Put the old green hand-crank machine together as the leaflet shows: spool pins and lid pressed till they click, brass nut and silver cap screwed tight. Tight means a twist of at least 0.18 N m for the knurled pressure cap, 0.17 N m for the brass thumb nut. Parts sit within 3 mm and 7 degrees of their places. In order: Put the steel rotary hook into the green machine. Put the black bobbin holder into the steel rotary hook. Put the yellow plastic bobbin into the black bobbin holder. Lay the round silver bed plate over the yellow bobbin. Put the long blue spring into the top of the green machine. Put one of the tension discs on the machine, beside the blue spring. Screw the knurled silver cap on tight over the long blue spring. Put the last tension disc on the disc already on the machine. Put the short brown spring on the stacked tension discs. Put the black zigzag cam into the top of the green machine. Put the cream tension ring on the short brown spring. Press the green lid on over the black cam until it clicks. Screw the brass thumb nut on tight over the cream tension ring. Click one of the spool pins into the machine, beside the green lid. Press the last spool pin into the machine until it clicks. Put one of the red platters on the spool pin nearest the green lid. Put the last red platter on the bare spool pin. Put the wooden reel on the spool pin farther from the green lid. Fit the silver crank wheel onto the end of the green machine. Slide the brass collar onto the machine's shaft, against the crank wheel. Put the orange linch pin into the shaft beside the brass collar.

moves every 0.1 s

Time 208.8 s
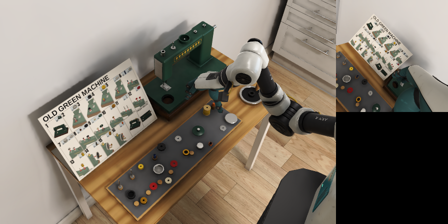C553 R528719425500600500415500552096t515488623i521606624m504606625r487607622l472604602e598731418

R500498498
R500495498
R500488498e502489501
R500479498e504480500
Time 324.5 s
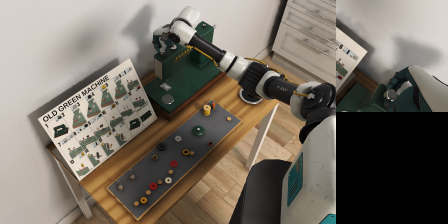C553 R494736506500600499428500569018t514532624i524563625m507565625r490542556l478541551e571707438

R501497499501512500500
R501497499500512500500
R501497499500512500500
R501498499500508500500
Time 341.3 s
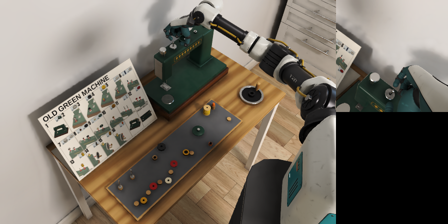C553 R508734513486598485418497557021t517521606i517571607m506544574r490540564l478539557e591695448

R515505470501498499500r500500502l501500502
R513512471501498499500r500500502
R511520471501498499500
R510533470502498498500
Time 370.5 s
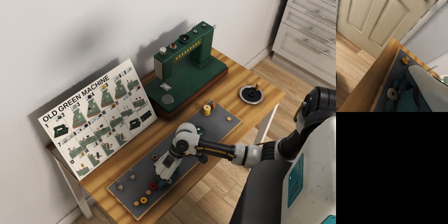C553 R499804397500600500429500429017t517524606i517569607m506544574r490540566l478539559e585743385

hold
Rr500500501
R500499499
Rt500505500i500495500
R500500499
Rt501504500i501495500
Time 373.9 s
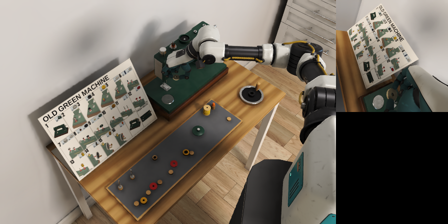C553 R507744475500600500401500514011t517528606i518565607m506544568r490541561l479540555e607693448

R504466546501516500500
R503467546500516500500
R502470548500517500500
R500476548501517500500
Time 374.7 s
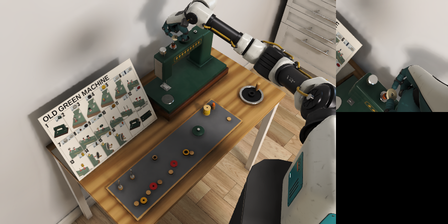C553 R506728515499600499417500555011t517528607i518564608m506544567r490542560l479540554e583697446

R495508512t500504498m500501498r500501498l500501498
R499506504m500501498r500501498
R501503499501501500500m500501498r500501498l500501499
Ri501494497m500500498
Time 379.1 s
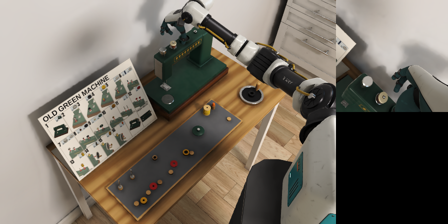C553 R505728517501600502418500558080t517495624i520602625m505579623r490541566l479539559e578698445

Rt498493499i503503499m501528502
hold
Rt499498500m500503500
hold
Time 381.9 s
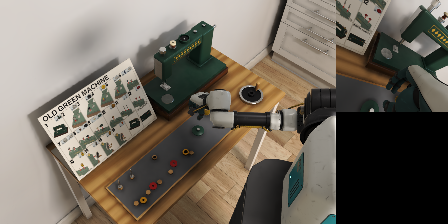C553 R529784459500600500455500589022t515528625i524565625m506565626r490541566l479539560e617730411

R508522479500503500500
R503517490
R500511497
R499504500
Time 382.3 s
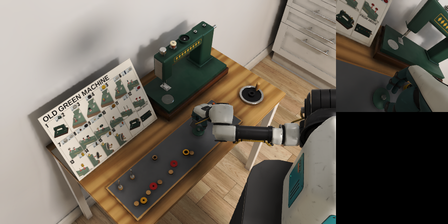C553 R531791454500600500457500590022t515528625i524565625m506565626r490541566l479539560e618734403

hold
hold
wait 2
R498499500
hold
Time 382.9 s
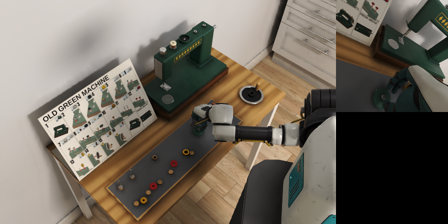C553 R531792454500600500457500590022t515528625i524565625m506565626r490541566l479539560e618734403

hold
hold
R499502499
R499506499
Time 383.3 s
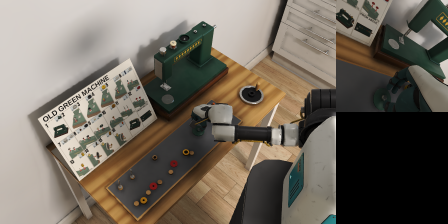C553 R531793454500600500457500590022t515528625i524565625m506565626r490541566l479539560e617734403

R499510499
R499511500
R499509500
R500506500
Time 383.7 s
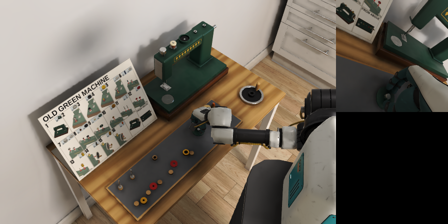C553 R531797454500600500457500590022t515528625i524565625m506565626r490541566l479539560e616736401

R500503499500501500500
hold
R499499499
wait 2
Rt500506500i500495500m500494500
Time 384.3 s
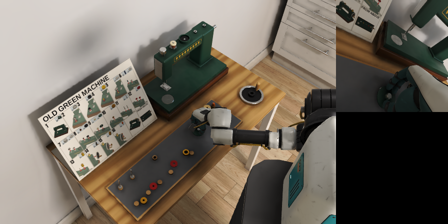C553 R531798454500600500458500591022t515528625i524565625m506565626r490541566l479539560e615736400

hold
Rt500506500i500495500m500494500
Rt500506500i500495500m500494500
Rt500506500i500495500m500494500
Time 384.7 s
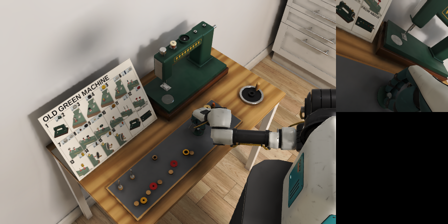C553 R531798454500600500458500591009t515535625i524559626m506558626r490541566l479539560e615736400

Rt500501499i500494500m500499499
R500500499t500507498i499498499m500497498r500500499
R500499499t501515494i498495497m500493496r500500497l500500498
R499496499t502518493i498495497m500492496l501500497
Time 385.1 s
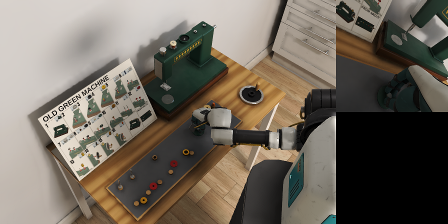C553 R531798454500600500458500591006t515536625i524557625m506557626r490541565l478539559e615736400

R499491500t501516494i499493497r500500497
R498483503r500500497l501501497
R498478509t500514495r500500497
R496475521r500500497l500500498
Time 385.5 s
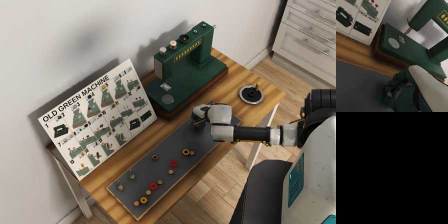C553 R531792456499600500458500591005t516537624i524558625m507557625r490541561l479540555e616734404

R494475532r500500497l500500498
R491475543
R490476549m499492496r500501497l500501498
R491474550
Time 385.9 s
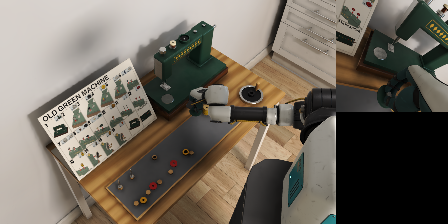C553 R528783472500600499458500591005t516537624i524557625m507557625r490541558l479540553e614726419

R492470546t500515495m499491496l500501498
R493463541t501517494i498491497m499490496r499501499
R494457535t500514495i498493497m499492496l500501499
R496451531r500501499
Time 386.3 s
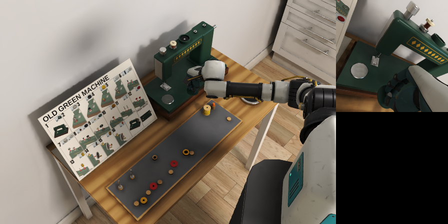C553 R526770489500600499458500591004t516537624i524557625m506556625r490542556l478542551e610715433

R496448528r500501499
R497448527m500493497
R497448527
R497447527
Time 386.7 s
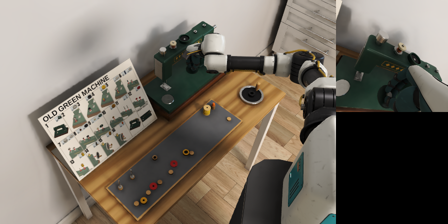C553 R524750501500600500458500591004t516537624i524558625m506556625r490543556l478542551e610697445

R496448527
R495451529
R494457531
R492471531
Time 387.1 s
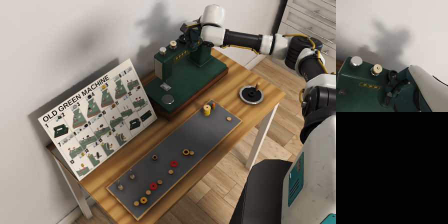C553 R523731513499600500458500591004t516537624i524558625m506556625r490543556l478542551e604690449

R489484531501500500500t500515495i498492498
R487493529t500518493i498490497m500491496
R488501526t501520492i498489496m500490495
R490507521
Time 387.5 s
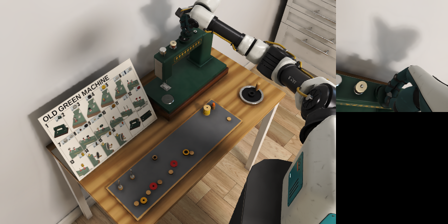C553 R518727526499600499458500591004t516538624i524557625m506556625r490543556l478542551e583698446

R494510511
R498508503
hold
hold
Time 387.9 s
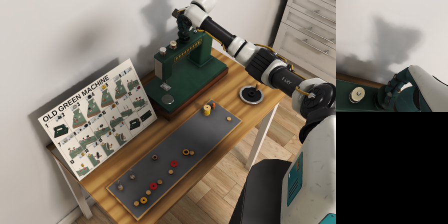C553 R516731529500600500458500591004t516538624i524557625m506556625r490543556l478542551e576698445

Rt500514495i498493497m500493496
hold
hold
hold
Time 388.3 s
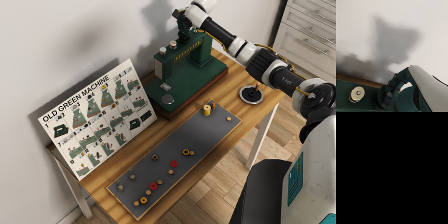C553 R516731529500600500458500591004t516538624i524558625m506556625r490543556l478542551e577699445

R502498498
hold
R502497498
hold
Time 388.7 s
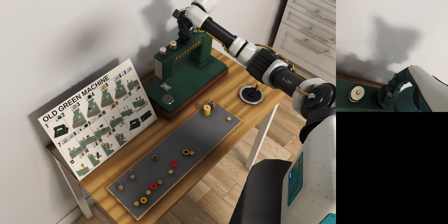C553 R517731529500600500458500591004t516538624i524558625m506556625r490543556l478542551e577699445

hold
hold
R501500497501500498500
R501503496502500497500
R501507495503499496500
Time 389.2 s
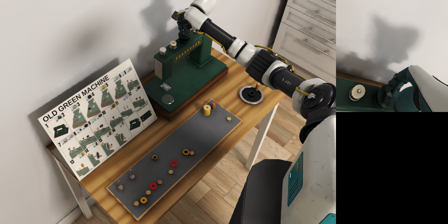C553 R517732529502600502458499591004t516538624i524558625m506556625r490543556l478542551e577699444

R501509495504499496500
R501511496
R501511498
R501512498i498491497
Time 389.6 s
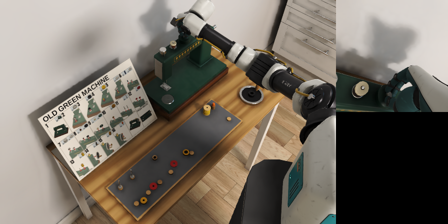C553 R517735528505600506457497590004t515538624i524558625m507557625r490543556l478542551e577702443

R501517498t501517494i497490497m499491496
R501520499t502520492m499490495
R501522499t502521492m499489495
R501522499
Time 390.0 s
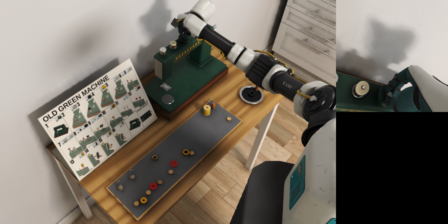C553 R517735528504600506457496590004t515538624i524558625m506557625r490543556l478542551e576702443

R501521499
R501516499
R501509499
R501503499
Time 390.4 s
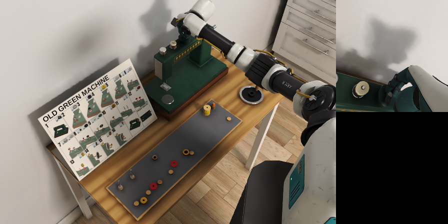C553 R517735528504600505457497590004t515538624i524558625m505556625r490543556l478542551e576702443

R501497499
R501496498500501499500
hold
hold
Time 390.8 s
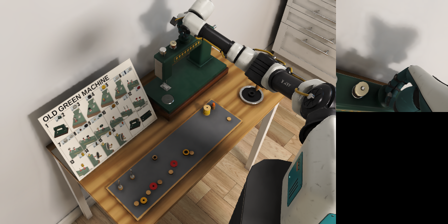C553 R517735528505600504458498591004t515538624i523557625m505556625r490543556l478542551e576702443

R502496498t502516494i499493497m500493496
R502495498t501505498i500497499m500497499
Rt500498500i500501500m500501500
Rt500496500i499503500m500503500
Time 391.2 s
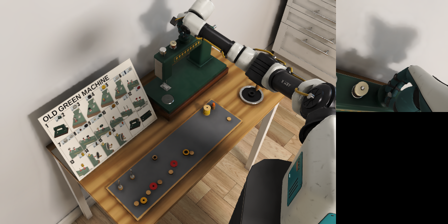C553 R517735528505600505458498591006t515537624i524559626m506557626r490543556l478542551e577702443

R501492498t500495500i500505500m500504499
R501488497t500486500i500513499m500514499r500500503l501498503
R502484494500498500500t500489500i500512500m500512500r500499504l500499503
R504483490500495500500i500507500r500498507l501498505
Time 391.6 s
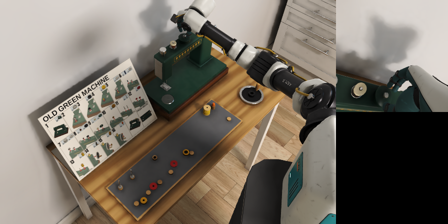C553 R517730527505600505456498590032t515524624i524572625m506570625r490542559l478541554e578701444

R506485480500490500500i500501500m501502500r500500504l500499503
R508490471499486500500i500499500r500501504
R508496467499484500500i500499500r500500502l500500502
R506500468499484500500r500500502
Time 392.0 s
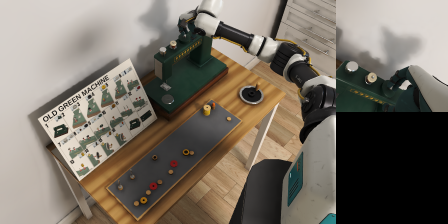C553 R519727519505600506442498582033t515523624i524571625m506571625r490542564l478540557e596695448

R501504469499484500500r500499501
R496511466498482500500r500499501l500500502
R491517465498481500500r500499501
R487521465498480500500r500499501l501500501
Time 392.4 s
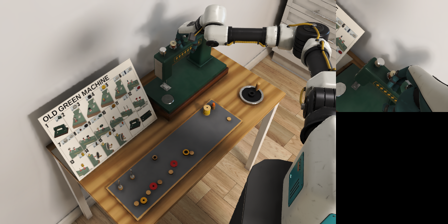C553 R518733504504600506422500563033t515523624i524571625m507571625r490540565l478540559e608678452

R486523466498479501500
R485524467499479501500
R486524467499479500500l500499500
R485524467499479500500
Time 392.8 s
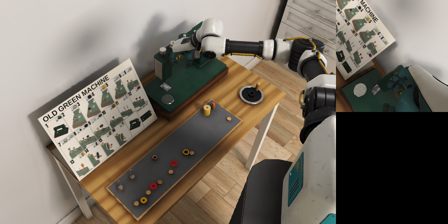C553 R511743491502600505407500538033t515523624i524571625m507571625r490540566l479539559e608690449

R485523467499479500500
R485523467500479500500
R486523468500480500500
R486524468499480500500
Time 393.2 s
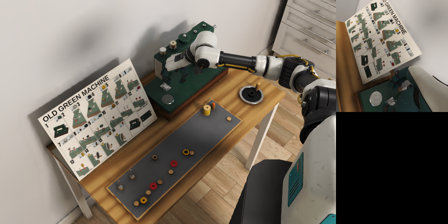C553 R505753479501600505400500510033t515523624i524571625m507571625r490540566l479539559e603704443

R486524467499479500500
R485523467499479500500
R485523468499479500500
R485523468499479500500
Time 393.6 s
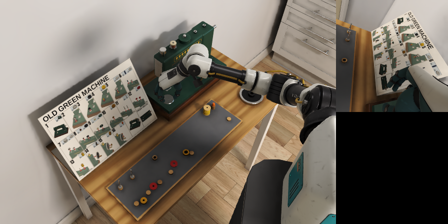C553 R499763466500600503402500480033t515523624i524571625m507571625r490540566l479539559e594715435

R485524467500479500500
R486523467500480500500
R487522467499479500500
R488518466499479500500
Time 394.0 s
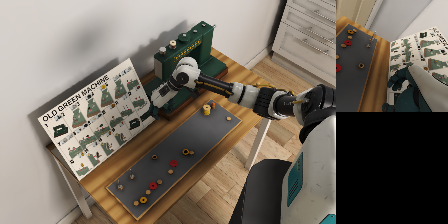C553 R493773453499600502412500453033t515523624i524571625m507571625r490540566l479539559e584723426

R489514463499480500500
R491510461500480500500
R492506459500479500500
R492505458500479500500
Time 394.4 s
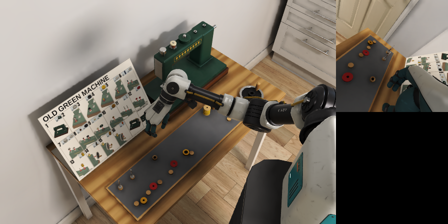C553 R489778437499600501429500429033t515523624i524571625m507571625r490540566l479539559e575728418

R492505458499480500500
R492506458499480499500
R492505458499479499500
R492505457499479500500
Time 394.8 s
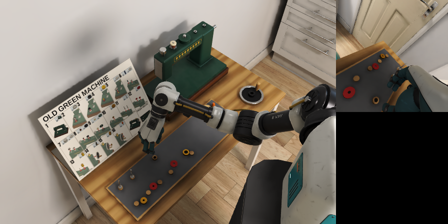C553 R486780422499600500449499414033t515523624i524571625m507571625r490540566l479539559e566731408

R492505457499479500500
R493505458499480500500
R493505459500480500500
R493505459500480500500
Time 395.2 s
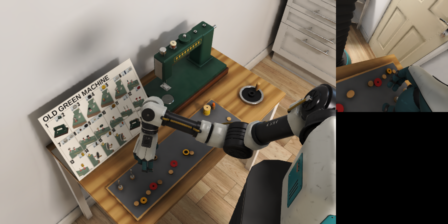C553 R482784404499600498479498402033t515523624i524571625m507571625r490540566l479539559e556731396

R492505458499479500500
R492505457499479500500
R492505458500480500500
R493506458500480499500
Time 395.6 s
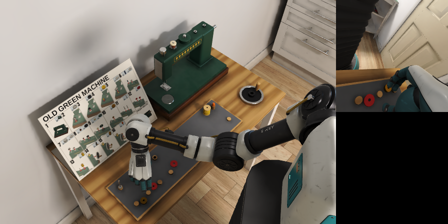C553 R478786387500600497508497400033t515523624i524571625m507571625r490540566l479539559e546728384

R494505465500483500500
R497503479499490500500
hold
R501499500500500500500
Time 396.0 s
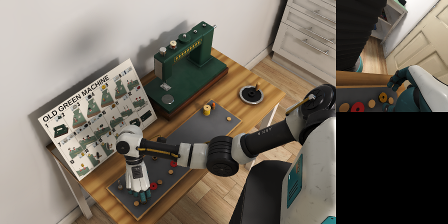C553 R477788380501600497521496402033t515523624i524571625m507571625r490540566l479539559e540725378

R501498500
hold
R499503494500498500500
R498510488500495500500
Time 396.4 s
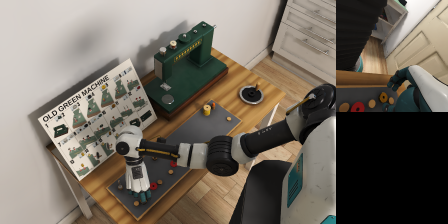C553 R477789379501600497521497402033t515523624i524571625m507571625r490540566l479539559e540724378

R498513488500495500500
R499511493
R501506498
hold
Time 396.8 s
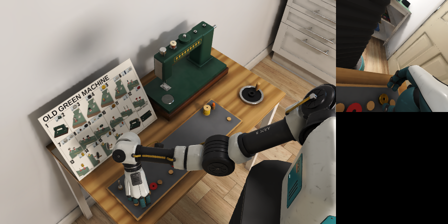C553 R476793376501600497526496403033t515523624i524571625m507571625r490540566l479539559e536722377

hold
hold
R500499499
hold
R500499499
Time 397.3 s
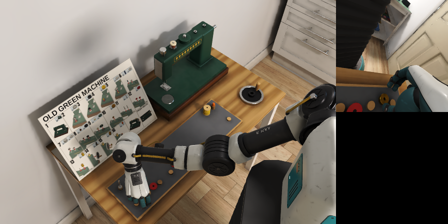C553 R476794376501600497525496403033t515523624i524571625m507571625r490540566l479539559e536722377

R500502500
R500506500
R500510500
R499511500
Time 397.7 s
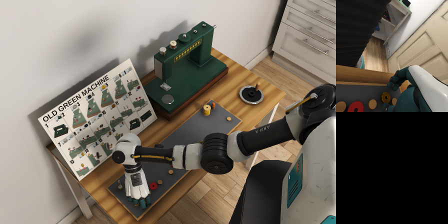C553 R476796377501600497525496403033t515523624i524571625m507571625r490540566l479539559e534720378

R500509500
R501505500
R501502499
hold
